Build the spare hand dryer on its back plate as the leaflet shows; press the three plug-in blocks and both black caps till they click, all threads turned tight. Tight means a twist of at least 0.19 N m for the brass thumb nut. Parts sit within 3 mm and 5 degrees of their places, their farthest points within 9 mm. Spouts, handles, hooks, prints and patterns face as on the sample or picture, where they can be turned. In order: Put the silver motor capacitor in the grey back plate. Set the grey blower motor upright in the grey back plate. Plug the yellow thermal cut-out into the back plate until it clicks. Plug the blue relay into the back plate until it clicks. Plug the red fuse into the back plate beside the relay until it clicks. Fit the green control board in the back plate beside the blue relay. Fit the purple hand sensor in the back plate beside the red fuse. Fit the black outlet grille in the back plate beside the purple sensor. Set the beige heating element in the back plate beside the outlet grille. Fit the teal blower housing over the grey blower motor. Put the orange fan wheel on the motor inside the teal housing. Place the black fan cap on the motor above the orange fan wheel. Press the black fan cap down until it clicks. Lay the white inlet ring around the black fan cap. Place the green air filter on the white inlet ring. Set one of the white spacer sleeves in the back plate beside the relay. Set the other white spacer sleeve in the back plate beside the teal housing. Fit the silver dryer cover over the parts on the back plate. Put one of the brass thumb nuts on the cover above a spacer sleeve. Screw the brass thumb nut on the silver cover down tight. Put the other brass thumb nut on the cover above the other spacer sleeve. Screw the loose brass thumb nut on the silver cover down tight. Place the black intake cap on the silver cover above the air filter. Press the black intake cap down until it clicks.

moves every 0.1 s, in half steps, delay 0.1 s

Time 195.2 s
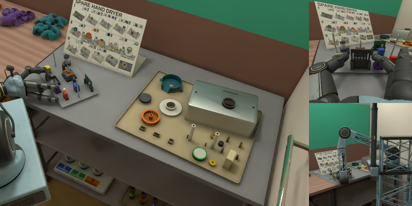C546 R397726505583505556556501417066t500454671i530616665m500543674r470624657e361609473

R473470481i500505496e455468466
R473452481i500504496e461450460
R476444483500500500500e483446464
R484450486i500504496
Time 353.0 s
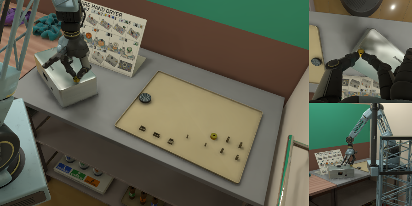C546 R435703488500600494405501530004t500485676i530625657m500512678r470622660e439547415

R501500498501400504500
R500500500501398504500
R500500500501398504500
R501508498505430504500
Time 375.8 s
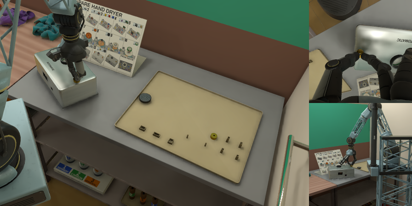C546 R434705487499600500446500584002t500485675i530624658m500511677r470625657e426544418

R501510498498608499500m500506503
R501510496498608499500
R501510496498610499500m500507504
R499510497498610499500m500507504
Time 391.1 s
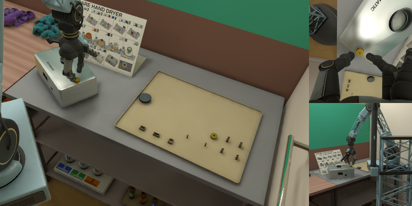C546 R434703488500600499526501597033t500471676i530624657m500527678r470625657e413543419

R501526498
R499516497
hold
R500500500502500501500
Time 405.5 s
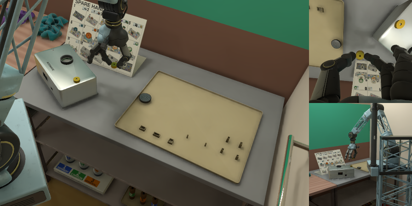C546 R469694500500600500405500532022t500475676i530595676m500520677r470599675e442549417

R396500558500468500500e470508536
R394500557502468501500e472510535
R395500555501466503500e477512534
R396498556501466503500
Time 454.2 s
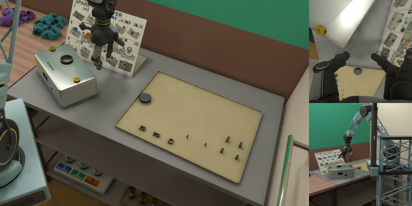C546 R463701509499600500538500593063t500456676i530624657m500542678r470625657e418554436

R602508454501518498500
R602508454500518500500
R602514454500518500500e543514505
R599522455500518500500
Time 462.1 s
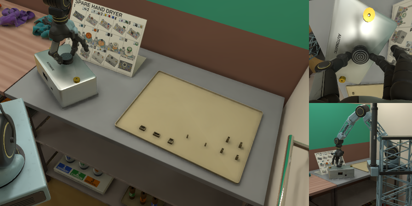C546 R418707520500600501557499582052t500461675i530594676m500536678r470595676e396556440

Rt500498500i500502499m500502500r500502499
Rt500495500m500505500
Rt500495500m500505500
Ri500505498m500503500r500504498
Rt500499500i500516491r500514492
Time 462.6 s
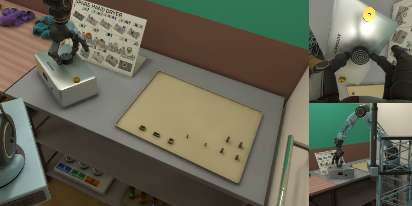C546 R418707520500600501557499582060t500457675i530596675m500540678r470597675e396556440

R500486500i500520489r500520488
R500466500i500516490r500519488
R503454503503500497500i500512492r500515490
R512458515507500494500i500510492r500509493
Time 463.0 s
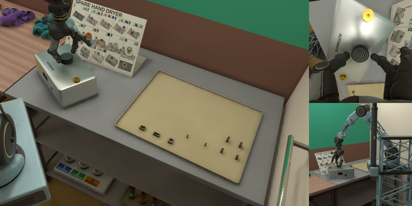C546 R418703520500600501557499582061t500457675i530615665m500541678r470617663e395554439

R519474528512500491500r500505496
R528488540517500487500i500505496r500502498
R524500534515500488500
R513512522510500491500i500501499
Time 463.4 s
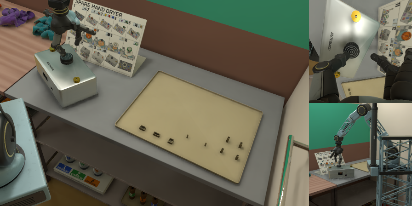C546 R423698526507599511556487582061t500457675i530624657m500541678r470624658e394552435

R507522509506500496500
R504526501
R501526498t500500501i500503497
R502536501
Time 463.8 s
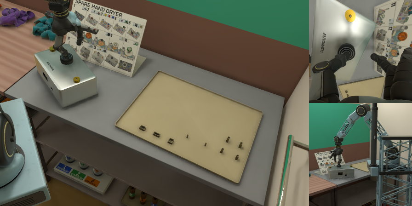C546 R424701528509599513556484581060t500458675i530621660m500541678r470624657e393554437

R504540501
hold
Rt500496503
hold
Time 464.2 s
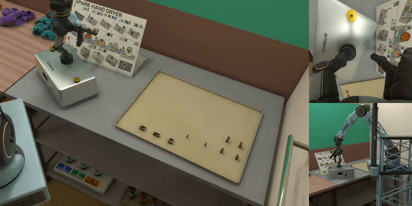C546 R423701528507599511556487582058t500460674i530622659m500541678r470624657e394555439

Rt500495504
R503522503t500494504
R504498501
R504476501t500493504
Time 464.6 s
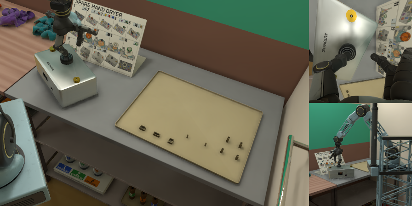C546 R424701528507599510556487582059t500459675i530622659m500541678r470624657e395555439

R501458498
R499458497t500500499
R501478498t500503498
R502496501t500504498
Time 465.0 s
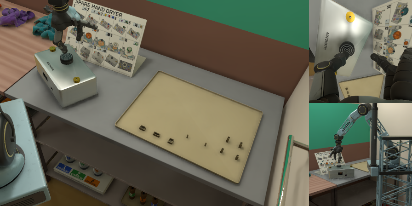C546 R424694528509599514556483581064t500454678i530622659m500541678r470624657e394551434

hold
hold
R500476500e491494488
R500450500
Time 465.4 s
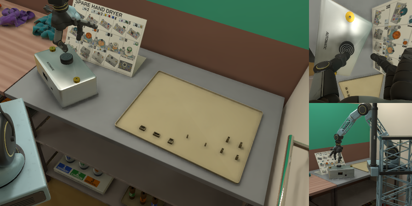C546 R424694528510599514556483581061t500457676i530622659m500541678r470624657e393551433

R499426497
R501420496
R502430501
R499448502
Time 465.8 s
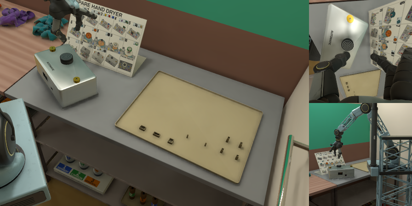C546 R424679528509599514556483581061t500457676i530622659m500541678r470624657e393547426

R500472500
hold
hold
hold
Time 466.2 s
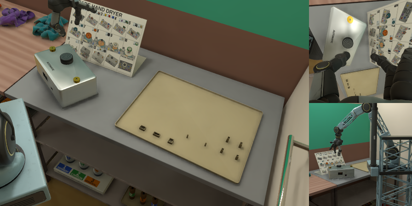C546 R424674528510599514556483581061t500457676i530622659m500541678r470624657e393545423

hold
hold
hold
hold
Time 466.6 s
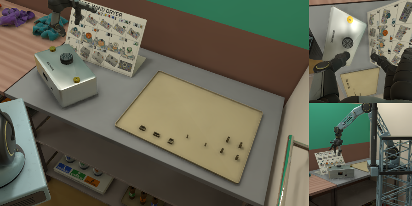C546 R424674528510599514556483581061t500457676i530622659m500541678r470624657e393545423

hold
hold
hold
hold
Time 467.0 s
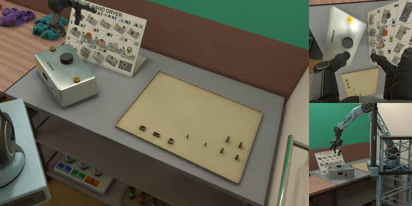C546 R424674528510599514556483581061t500457676i530622659m500541678r470624657e393545423

done
